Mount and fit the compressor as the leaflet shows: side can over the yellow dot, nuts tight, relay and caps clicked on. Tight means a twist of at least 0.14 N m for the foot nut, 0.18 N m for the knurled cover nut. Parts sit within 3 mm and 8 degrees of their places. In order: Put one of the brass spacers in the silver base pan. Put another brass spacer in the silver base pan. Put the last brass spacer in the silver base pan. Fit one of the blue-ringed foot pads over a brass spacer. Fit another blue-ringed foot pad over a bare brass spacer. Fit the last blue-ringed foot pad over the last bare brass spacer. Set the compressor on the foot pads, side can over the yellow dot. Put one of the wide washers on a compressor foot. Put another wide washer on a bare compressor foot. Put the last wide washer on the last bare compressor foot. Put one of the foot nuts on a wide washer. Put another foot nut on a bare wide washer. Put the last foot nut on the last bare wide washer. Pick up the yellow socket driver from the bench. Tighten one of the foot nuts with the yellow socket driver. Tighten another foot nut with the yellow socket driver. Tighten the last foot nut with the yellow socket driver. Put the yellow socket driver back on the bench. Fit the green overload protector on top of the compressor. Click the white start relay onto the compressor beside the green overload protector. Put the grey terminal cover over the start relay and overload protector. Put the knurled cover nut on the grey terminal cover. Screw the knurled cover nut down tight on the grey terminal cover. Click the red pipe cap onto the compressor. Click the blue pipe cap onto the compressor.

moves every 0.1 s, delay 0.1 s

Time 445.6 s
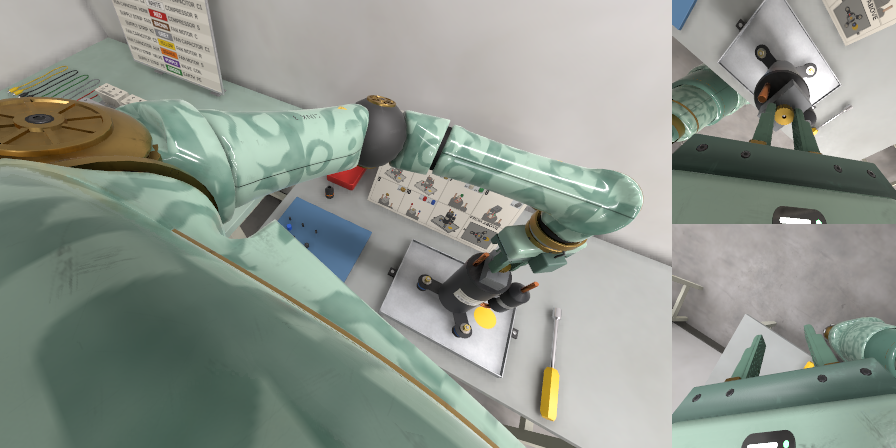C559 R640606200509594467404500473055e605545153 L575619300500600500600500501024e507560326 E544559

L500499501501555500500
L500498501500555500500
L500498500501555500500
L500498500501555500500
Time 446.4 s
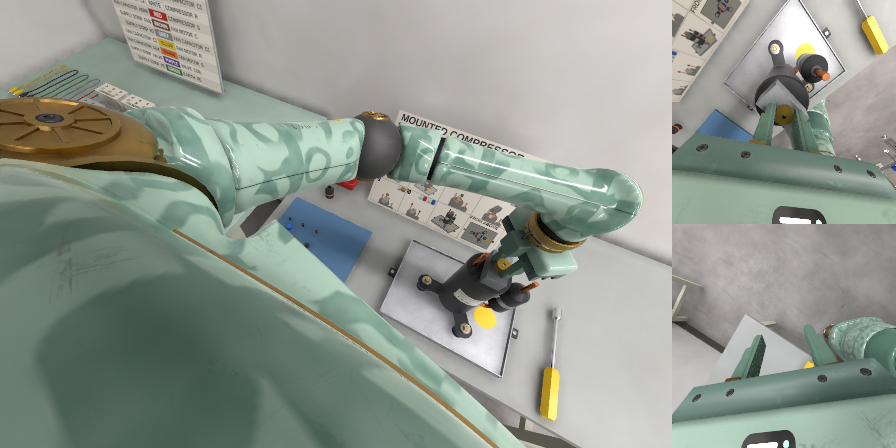C559 R640606200509594467404500473055e605545153 L575619300500600500498500400024e507565324 E544559

L501498500500555500500
L501498500500555500500
L501498499500543499500
L501498499500522499500
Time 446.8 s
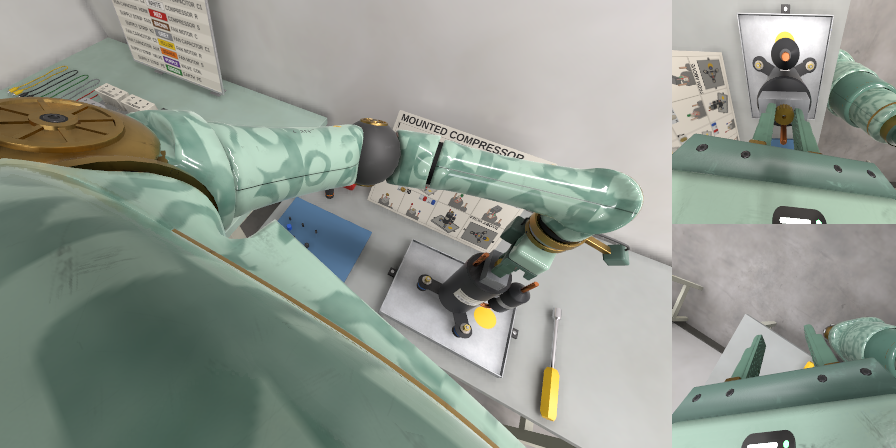C559 R640606200509594467404500473055e605545153 L575620300500600500435500424024e506567323 E544559

hold
hold
L500499500500500500510
L500500500500496500508
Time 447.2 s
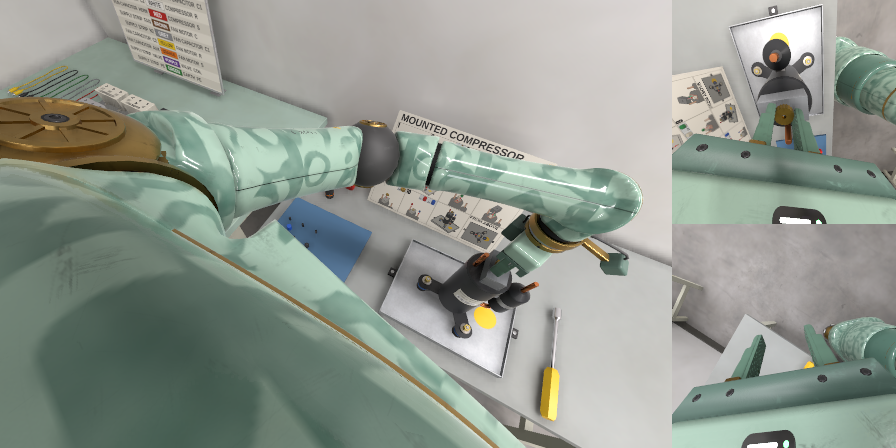C559 R640606200509594467404500473055e605545153 L575620300500600500421500439024e506567323 E544559

L500500500500477500500
L499500499500458499500
L499500500500448499500
L499500500500446500500
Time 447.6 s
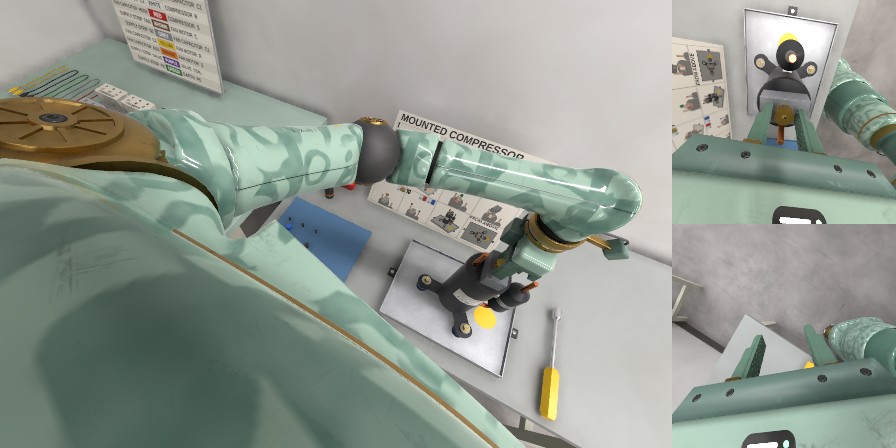C559 R640606200509594467404500473055e605545153 L575619300501600500451500413032e506566323 E544559

L500501500499445500500
L500501499500445500500
L500500500500445500500
L500500500500445500500
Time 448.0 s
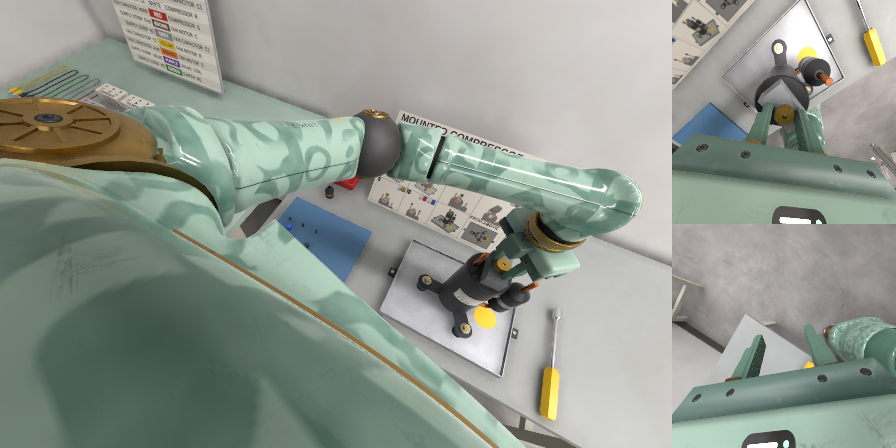C559 R640606200509594467404500473055e605545153 L575619300500600500529500404032e507564324 E544559

L500500500500445499500e500499501
L500500500500445499500
L499500500499445500500
L499501500499445500500
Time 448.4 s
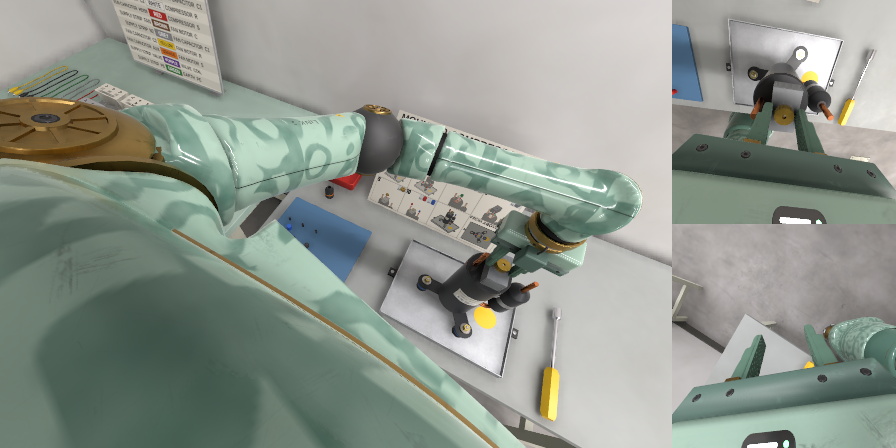C559 R640606200509594467404500473055e605545153 L575619300501600500589500454032e507563325 E544559

L499501499500446500500
L500501499500446500500
L501501498499445500500
L501501498499445499500
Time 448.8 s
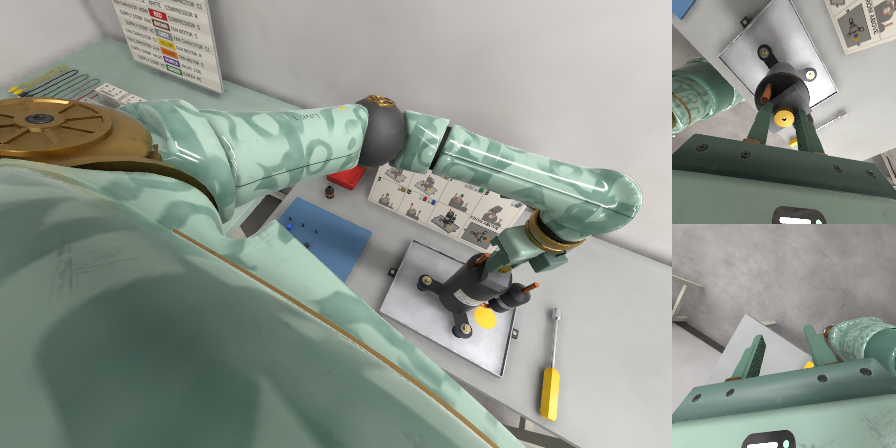C559 R640606200509594467404500473055e605545152 L575619300500600500595500531032e508560326 E544559

L500501498500445499500
L500501498500445499500
L501501499499445500500
L501501499499445500500
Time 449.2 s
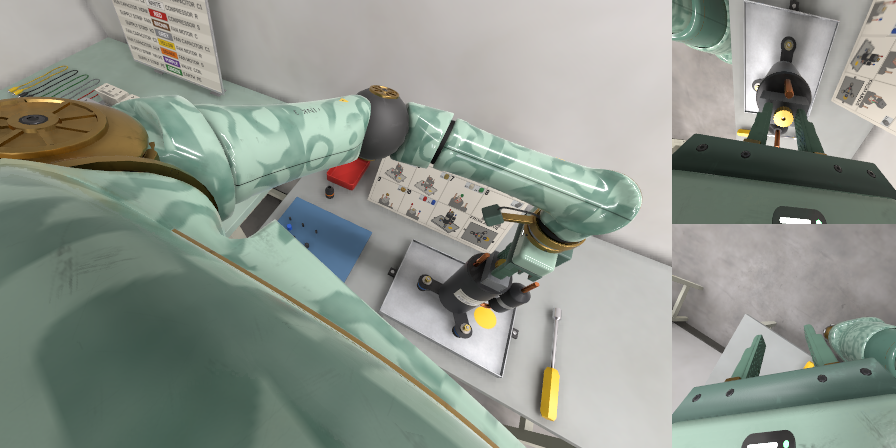C559 R640606200509594467404500473055e605545153 L575619300500600500545500589032e508557327 E544559

L501501499500445499500
L500501499500445499500
L500501500500444500500
L501501501500445500500
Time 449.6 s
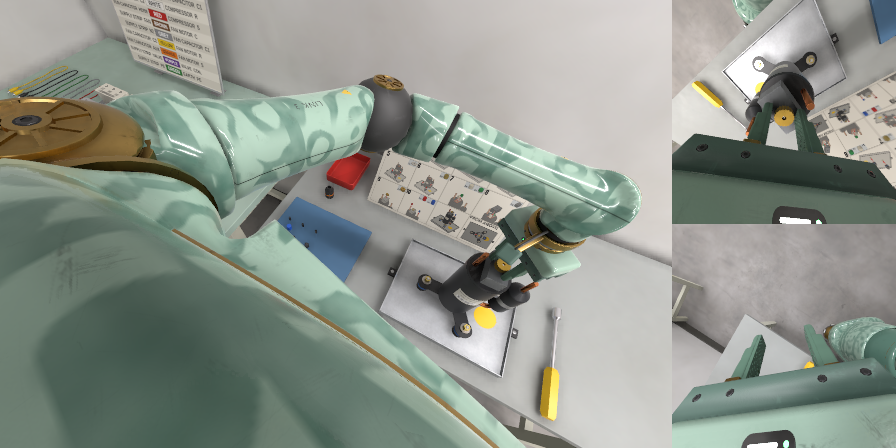C559 R640606200509594467404500473055e605545153 L575619300500600500467500595032e509554328 E544559

L501501501500445500500
L500501501500445499500
L500501500500446499500
L500501500500445500500
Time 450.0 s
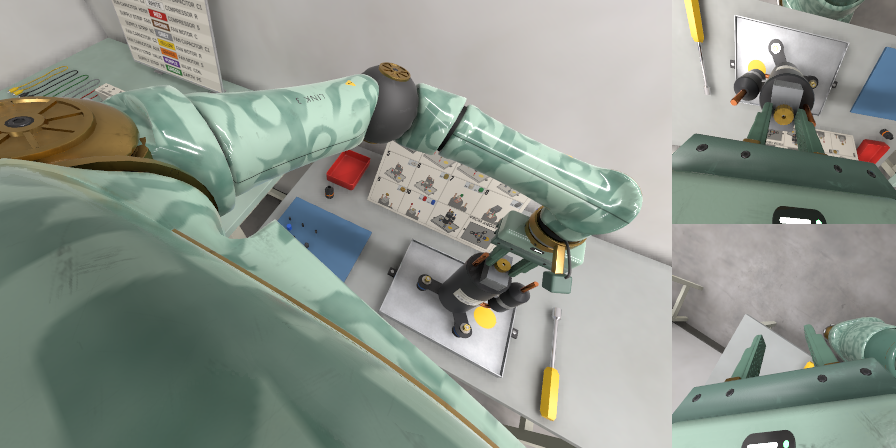C559 R640606200509594467404500473055e605545153 L575619300500600500409500542032e509551328 E544559

L500501498499445500500
L500501497500449499500
L500501498500467499500
L500501497499487500494
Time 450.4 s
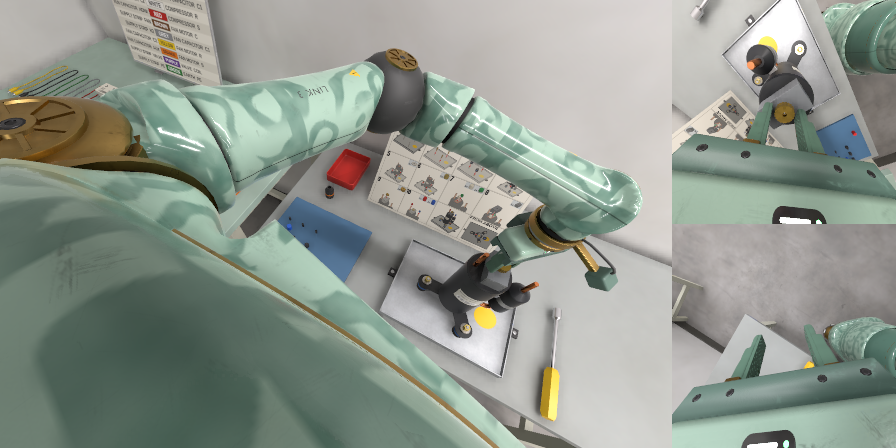C559 R640606200509594467404500473055e605545153 L575619301500600501403500477032e510547328 E544559

hold
L501501498500500499494
hold
L500501498500501500500
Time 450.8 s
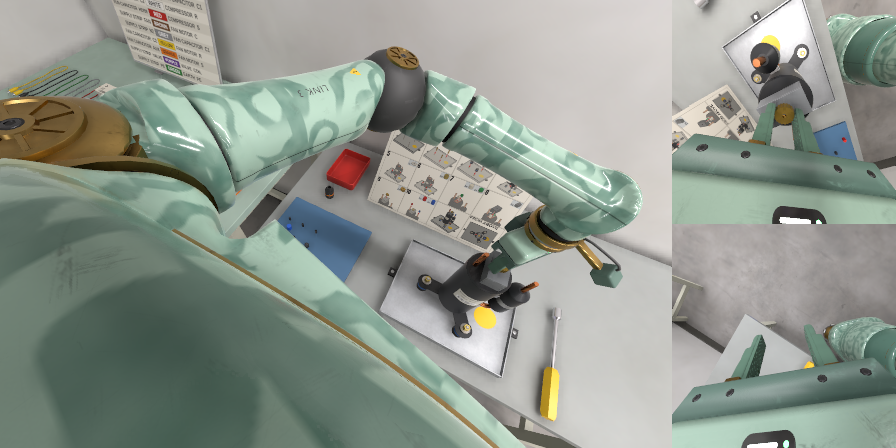C559 R640606200509594467404500473055e605545153 L575619300500600500406500465025e510547328 E544559

hold
L500501498500505500494
L500501498500523500500
L500501498500543500500
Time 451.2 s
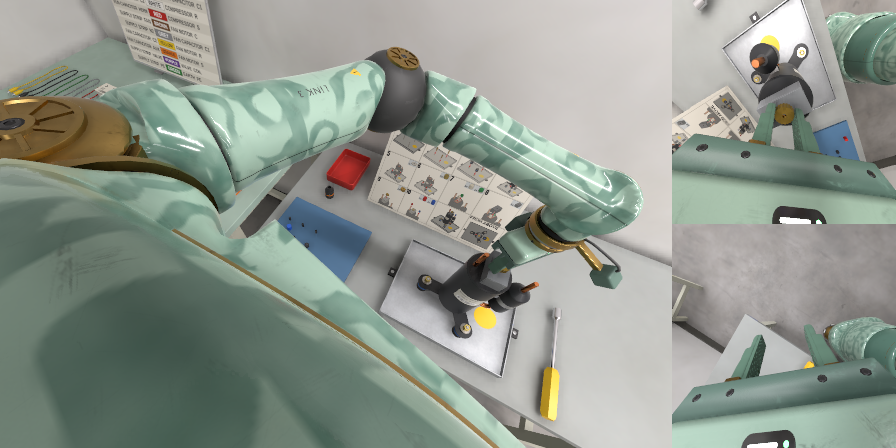C559 R640606200509594467404500473055e605545153 L575619300500600500405500470025e510547328 E544559

L500501499500554500500
L499501499500556500500
L499501500500556500500
L499501500500556500500
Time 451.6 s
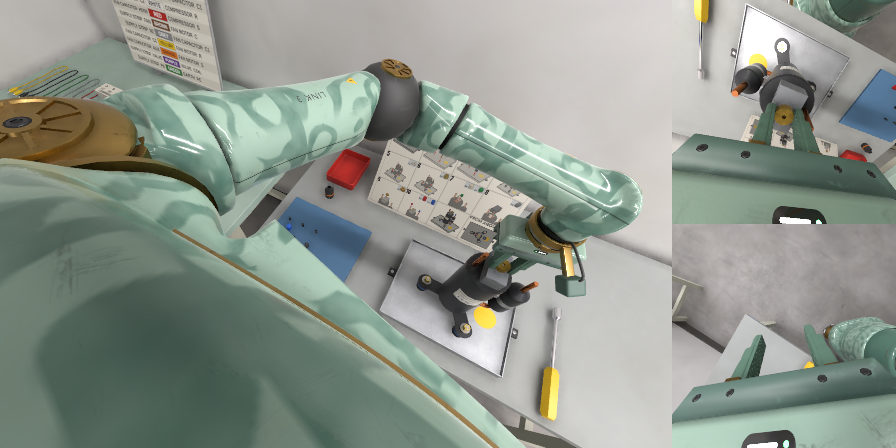C559 R640606200509594467404500473055e605545153 L575619300500600500410500543024e510550328 E544559

L499501500500556500500
L499501500501556500500
L499501500501556500500
L499501500501556500500
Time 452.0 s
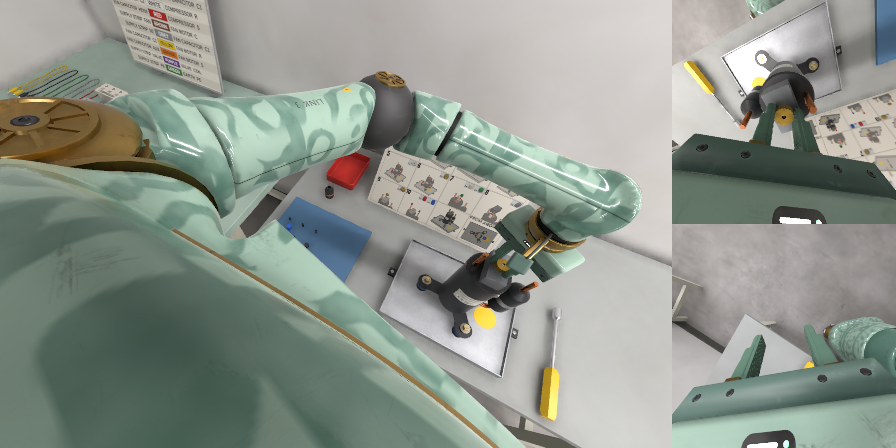C559 R640606200509594467404500473055e605545153 L575619300501600500467500594024e509554328 E544559

L499501500501556501500
L499501500501557501500
L499501500501557500500
L499501500501556500500
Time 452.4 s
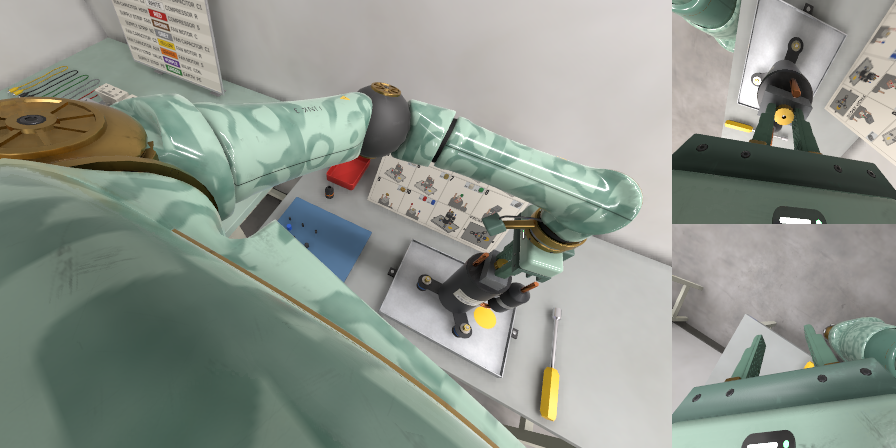C559 R640606200509594467404500473055e605545153 L575619300500600500545500589024e508557327 E544559

L499501500501556500500
L499501500501556500500
L499501500501556500500
L499501500501556500500
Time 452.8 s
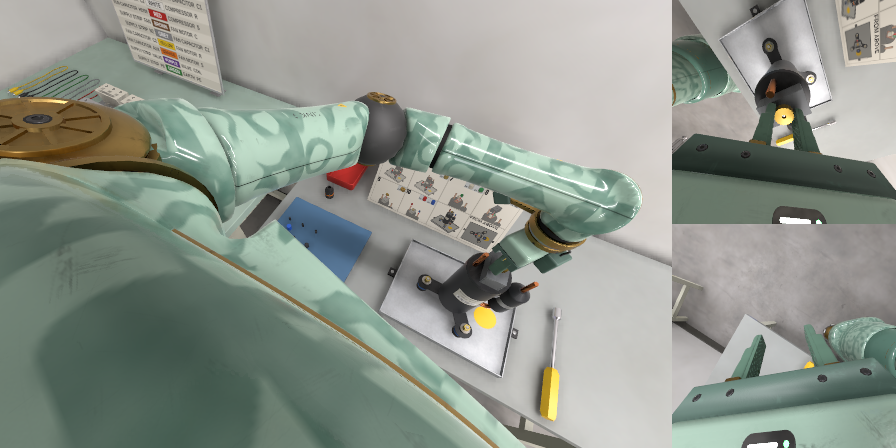C559 R640606200509594467404500473055e605545153 L575619300501600500592500540024e507559326 E544559

L499501500501556500500
L499501500501556500500
L499501500501556500500
L500500500501556500500
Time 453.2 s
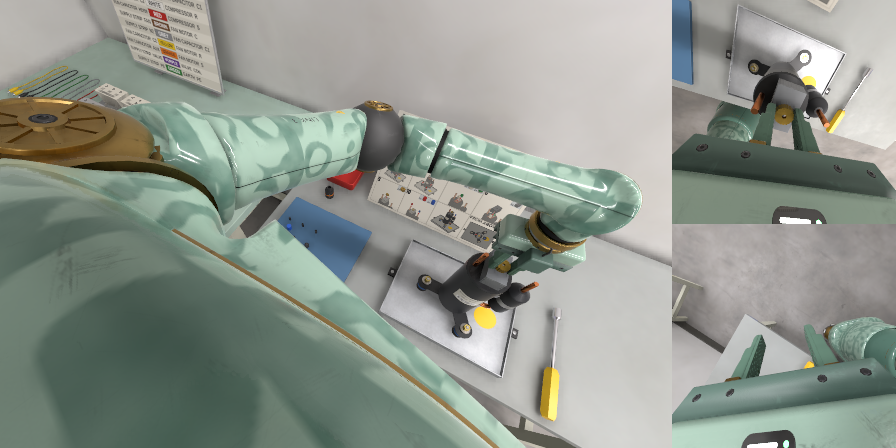C559 R640606200509594467404500473055e605545153 L575619300501600500588500453024e507562326 E544559

L500500500501556500500
L500500500501556500500
L500500500501555500500
L500500500501555501500
